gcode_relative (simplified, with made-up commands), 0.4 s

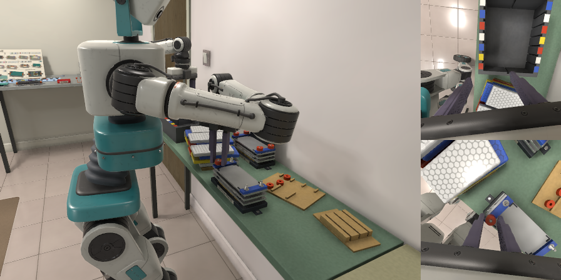R 321 -73 86, 0 0 -100, 66 -75 0, 31. L 301 335 177, 0 0 -100, 94 35 0, 91. Base. Camera 2 -863 500, 32 87 -37, 94 -33 2

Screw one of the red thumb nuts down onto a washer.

T1 G91 G1 X0.1 Y-0.1 Z0.8 A-0.1 B0.1 C49.9 S30.7
